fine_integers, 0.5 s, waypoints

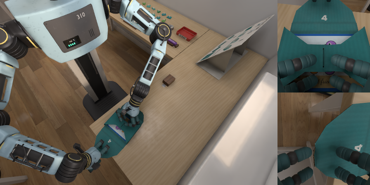R 504 -243 -3, -5 30 -95, -17 94 31, 32, tips 19 -24 109, 19 25 110, -19 25 110, -19 -25 110. L 465 -63 16, 12 -66 -75, -98 -18 0, 19, tips 19 17 109, 19 -18 109, -19 -17 109, -19 17 109. Base. Camera 658 -131 694, -37 33 -87, 66 75 0
50442,-24260,-255,2771,-30677,-4854,3241,1857,-2391,10948,1857,2470,10985,-1857,2465,11028,-1857,-2467,11022,46536,-6325,1638,19716,-16531,7567,1890,1865,1742,10934,1857,-1768,10930,-1857,-1680,10917,-1857,1695,10903,0,0,0

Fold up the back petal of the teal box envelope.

49492,-22663,-805,2582,-28512,-11271,1621,1857,-1495,10901,1857,1583,10917,-1857,1311,10901,-1857,-1316,10897,46453,-6320,1117,19683,-16484,7563,1917,1865,1733,10934,1857,-1759,10937,-1857,-1699,11028,-1857,1774,11074,11,-13,-5
